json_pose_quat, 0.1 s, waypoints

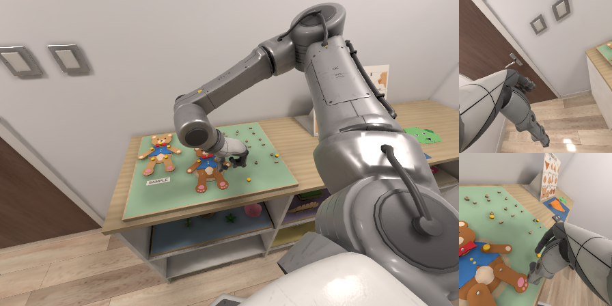R 439 -275 83, 4 -1 -100, -16 -99 0, 11, tips 17 31 122, 18 71 123, 7 47 79, -11 43 70. L 564 370 334, 0 0 -100, -100 0 0, 104, tips 9 10 133, 25 -112 135, 6 -113 135, -11 -113 131. Base. Head -35 42. Camera 124 -46 499, 61 -43 -67, -57 -82 0
{"right": {"position": [0.439, -0.275, 0.083], "rotation": [0.001, 0.997, -0.082, 0.018], "gripper": 0.011, "thumb": [0.017, 0.031, 0.122], "index": [0.018, 0.071, 0.123], "middle": [0.007, 0.047, 0.079], "ring": [-0.011, 0.043, 0.070]}, "left": {"position": [0.564, 0.370, 0.334], "rotation": [0.002, 0.707, -0.707, 0.000], "gripper": 0.104, "thumb": [0.009, 0.010, 0.133], "index": [0.025, -0.112, 0.135], "middle": [0.006, -0.113, 0.135], "ring": [-0.011, -0.113, 0.131]}, "base": [0.000, 0.000, 0.000], "head": [-0.612, 0.733]}

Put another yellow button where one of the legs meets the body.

{"right": {"position": [0.403, -0.320, 0.077], "rotation": [-0.001, 0.998, -0.065, 0.002], "gripper": 0.012, "thumb": [0.017, 0.030, 0.122], "index": [0.018, 0.071, 0.124], "middle": [0.007, 0.047, 0.080], "ring": [-0.011, 0.043, 0.071]}, "left": {"position": [0.565, 0.369, 0.334], "rotation": [0.001, 0.708, -0.707, -0.001]}, "head": [-0.599, 0.732]}
